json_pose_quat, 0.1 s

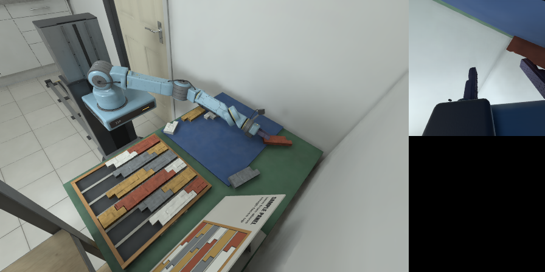R 860 356 79, 97 18 -14, -23 80 -55, 71. Camera 1012 -289 700, -43 52 -74, 72 69 7
{"arm": {"position": [0.860, 0.356, 0.079], "rotation": [0.641, -0.285, 0.701, -0.131], "gripper": 0.071}}

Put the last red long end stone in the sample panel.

{"arm": {"position": [0.833, 0.341, 0.074], "rotation": [0.623, -0.295, 0.711, -0.142], "gripper": 0.072}}
